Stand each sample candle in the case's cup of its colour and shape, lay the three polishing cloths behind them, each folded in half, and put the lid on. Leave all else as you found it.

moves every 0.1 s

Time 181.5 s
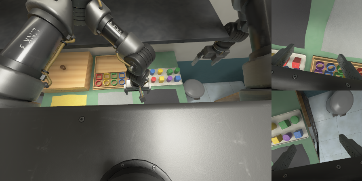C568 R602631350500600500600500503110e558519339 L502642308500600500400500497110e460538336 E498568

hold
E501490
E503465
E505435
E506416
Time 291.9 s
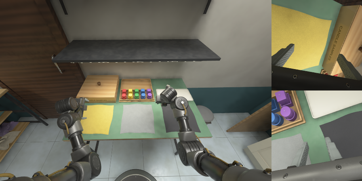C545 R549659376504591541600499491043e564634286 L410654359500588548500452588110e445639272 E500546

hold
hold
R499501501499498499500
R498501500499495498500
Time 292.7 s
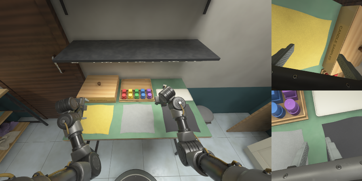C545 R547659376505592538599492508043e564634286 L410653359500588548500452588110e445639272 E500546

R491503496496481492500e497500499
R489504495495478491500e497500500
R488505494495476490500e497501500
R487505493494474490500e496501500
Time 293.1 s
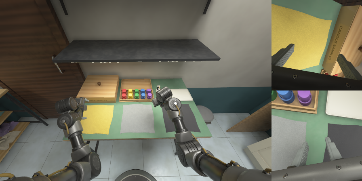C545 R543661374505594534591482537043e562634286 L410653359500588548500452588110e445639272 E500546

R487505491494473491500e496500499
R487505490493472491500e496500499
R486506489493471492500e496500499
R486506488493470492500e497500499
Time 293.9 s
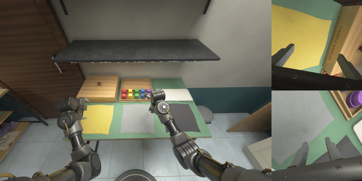C545 R533665366503598521538480590043e559634285 L410653359500588548500452588110e445639272 E500546

R488506488496476496500e497500499
R489505489496479497500e497500499
R491504490496481498500e497500500
R492503492497484499500e498500500
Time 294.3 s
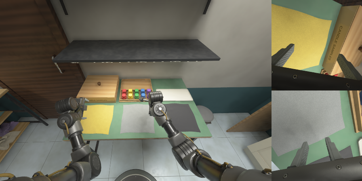C545 R529667362501599516511484598043e558634285 L410654359500588548500452588110e445640272 E500546

R494502493498487499500e499500500
R495502495499491499500e499500500
R497501497499494499500
hold
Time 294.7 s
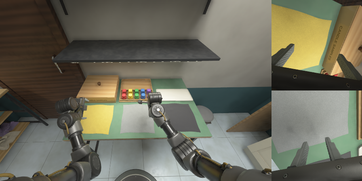C545 R527668360500599515500485599043e558634285 L410653359500588548500452588110e445640272 E500546

hold
R500500500
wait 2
L501500500
L505500503500500499500
L514499508499501498500
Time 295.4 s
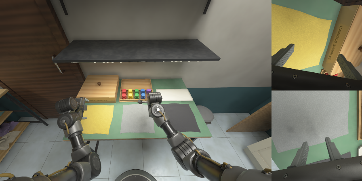C545 R527668360500599515500485599043e558634285 L411654359500588548500452588110e445640272 E500546

L527499514498502496500e500498506
L540499518497503495500e499497508
L550500519496503494500e499497509
L560500519495503494500e501495512
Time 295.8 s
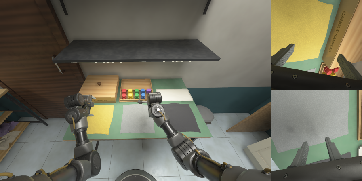C545 R527668360500599515500485599043e558634285 L424653365507589545500455589110e444638275 E500546

L567502516493503495500e501494514
L572505511491503496500e502493515
L571509505490503498500e502493515
L568512498490502499500e502493514
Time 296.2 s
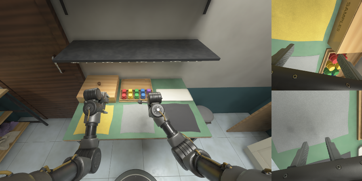C545 R527668360500599515500485599043e558634285 L449655370513593535501465594110e444636280 E500546

L563515492489501501500e502493513
L556517486490499503500e502494512
L546518484491498505500e502495511
L536518482492498506500e501495509
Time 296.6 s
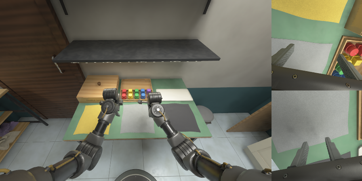C545 R527668360500599515500485599043e558634285 L471661366509597523501477597110e444634285 E500546

L526517484493498506500e501496508
L519515486495498505500e501496506
L513511489497498504500
L507507493498499503500
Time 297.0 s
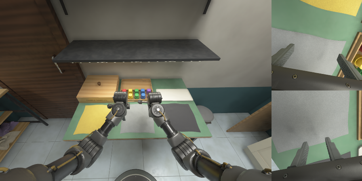C545 R527668360500599515500485599043e558634285 L478667361502599516500484599110e444632287 E500546

hold
hold
hold
R500503499499500500507 L500502499499500499460
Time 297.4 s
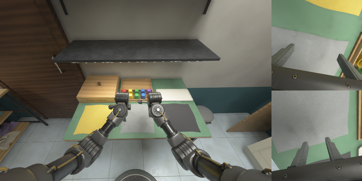C545 R527668360500599515500485599043e558634285 L480668360500599515500485599110e445632288 E500546

R500506498497500501500 L500505498497500499460
R500510498496500501500 L500509498496500500460
R500512498495500500500 L500512498495500500460
R500514498495500500500 L499514498495500500463
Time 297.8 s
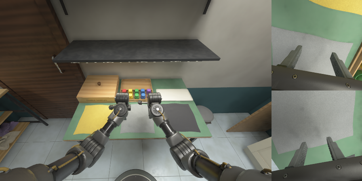C545 R527671359500599510500490599050e556634285 L480671359500599510500490599073e447632287 E500546

R500514498495500500500 L500515497495500500500
R500514498495500500500 L500514497495500500500
R500513497495500500500 L500513497495500500500
R500511498496500500500 L499511498496500500500
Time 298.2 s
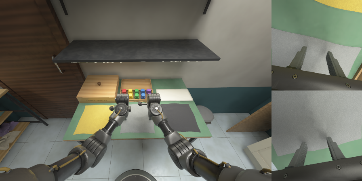C545 R527677358500600503500497600050e553633286 L479677358500600503500497600050e450632287 E500546

R499509498496500500500 L500509499496500500500
R499507499 L500507499
R500506500 L500506500
R500506500 L500505500
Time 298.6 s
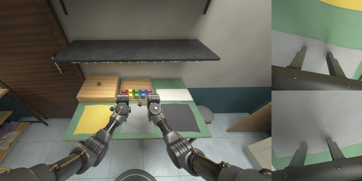C545 R527680358500600500500500600050e551633286 L479680358500600500500500600050e451631288 E500546

R500504500 L500504500
R500503499 L500503499
L500502500
L500501500
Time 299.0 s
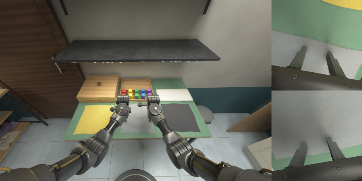C545 R527681358500600500500500600050e551633286 L479681358500600500500500600050e452631287 E500546

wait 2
R500501500
R500502500500500500490 L500501500500500500493
R500502500500500500490
R500501500500500500490
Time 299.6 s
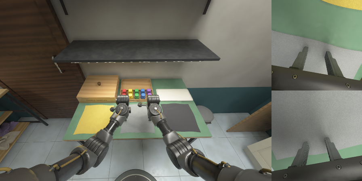C545 R527681358500600500500500600041e551633286 L479681358500600500500500600043e452631288 E500546

L500501500500500500497
L500501500500500500490
hold
L500501500500500500509
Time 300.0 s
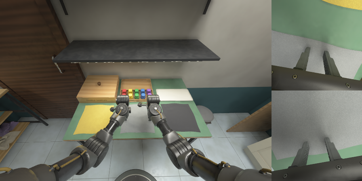C545 R527681358500600500500500600041e551633286 L479681358500600500500500600033e452631287 E500546

R500501500500500500503
hold
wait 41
R500501500500500500490 L500501500500500500492
R500501500500500500490
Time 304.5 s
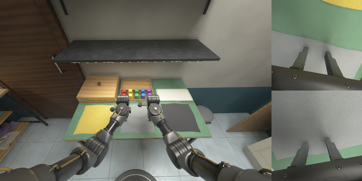C545 R527681358500600500500500600044e551633286 L479681358500600500500500600041e452631287 E500546

R500501500500500500490
hold
R500501501500500500494 L500501500500500499493
hold
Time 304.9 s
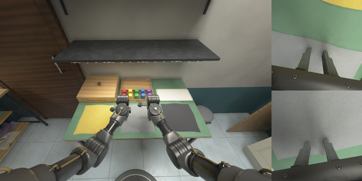C545 R527681358500600500500500600033e551633286 L479681358501600500500500600028e452631287 E500546

hold
hold
R500501500500500500492 L500501500500500500492
hold
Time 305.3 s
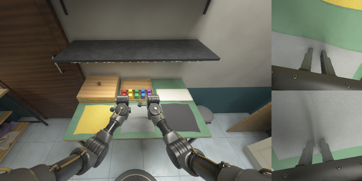C545 R527681358500600500500500600021e551633286 L479681358501600500500500600020e452631287 E500546

hold
hold
R500501500500500500493 L500501500500500500493
hold
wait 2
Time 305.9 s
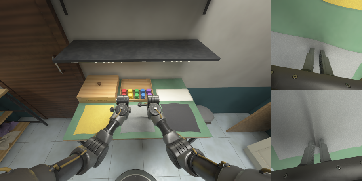C545 R527681358500600500500500600014e551633286 L479681358501600501500499600013e452631287 E500546

R501501500500500500493 L500501500500500500494
R501501500500500500493
R501502500500500500504 L500501500499500500503
hold
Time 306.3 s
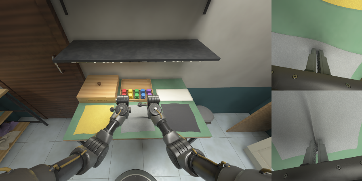C545 R527681358500600500500500600008e551633286 L479681358501600500500500600005e452631287 E500546

hold
R500501500500500500497
L500501501500500500495
hold
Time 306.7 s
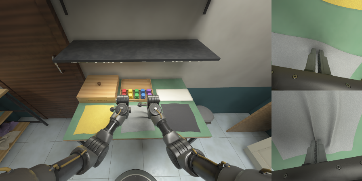C545 R527681358500600500500500600003e551633286 L479681358501600500500500600003e452631288 E500546

hold
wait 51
L500497500
L500494500500500500540
L500494500501500500540
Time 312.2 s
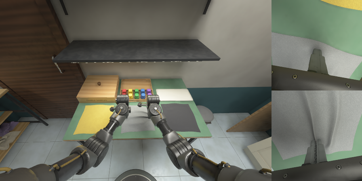C545 R527681358500600500500500600003e551633286 L479680358501600500500500600000e452631288 E500546

L500496500501500500540
L500499500500500500540
L500500500500500500530
L500502500
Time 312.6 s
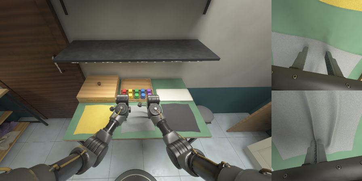C545 R527681358500600500500500600003e551633286 L479679358501600500500500600051e451631288 E500546

L500505500
L500506500
L500505500
L500503500
